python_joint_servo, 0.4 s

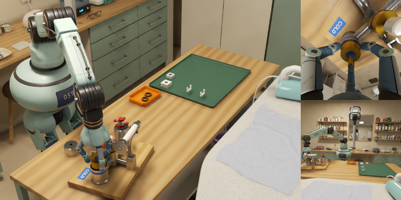R joints 29 57 57 2 62 -58, 577 -326 108, 0 0 -100, 89 46 0, 54, tips 0 -35 147, 30 17 146, -30 18 147. Torso joints 317. Base. Camera 1333 -1034 996, -50 67 -54, 81 59 -2
arm.servo_j([0.511, 0.994, 0.989, 0.043, 1.091, -1.004])
arm.gripper.move(0.054)
arm.move_thumb(0.000, -0.035, 0.147)
arm.move_index(0.030, 0.017, 0.146)
arm.move_middle(-0.030, 0.018, 0.147)
torso.move(0.317)
base.move(0.000, 0.000, 0.000)

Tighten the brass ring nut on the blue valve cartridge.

arm.servo_j([0.511, 0.995, 0.987, 0.044, 1.092, -1.650])
arm.gripper.move(0.044)
arm.move_thumb(0.000, -0.028, 0.147)
arm.move_index(0.025, 0.015, 0.146)
arm.move_middle(-0.024, 0.014, 0.147)
